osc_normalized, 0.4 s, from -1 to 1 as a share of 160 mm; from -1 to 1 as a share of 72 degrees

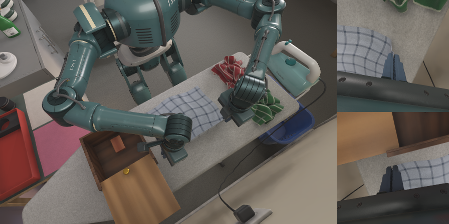R 510 -218 197, -8 -22 -97, -100 4 7, 2. L 520 38 200, -7 1 -100, 100 -3 -7, 2. Base. Camera 660 -255 813, -40 19 -90, 52 85 -6

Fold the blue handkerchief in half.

[-0.391, 0.024, 0.230, 0.000, 0.000, 0.000, 0.91, -0.396, 0.017, 0.229, 0.000, 0.000, 0.000, 1.00, 0.000, 0.000, 0.000]
